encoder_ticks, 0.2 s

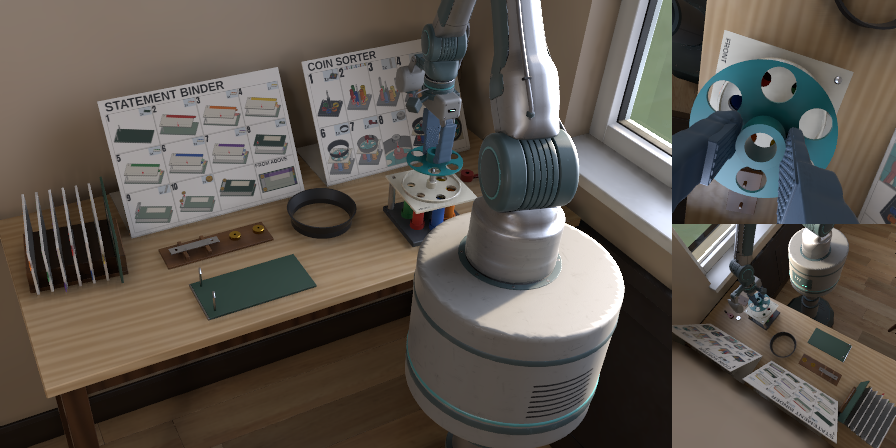R joints 11 30 122 0 28 78, 470 -85 185, 0 0 -100, 100 3 0, 35. Torso joints 248. Base. Camera -826 689 1076, 74 -32 -59, -37 -93 3
2172,2386,3439,2048,2367,2931,35,248,0,0,2048

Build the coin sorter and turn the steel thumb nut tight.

2174,2393,3437,2048,2363,2935,25,248,0,0,2048
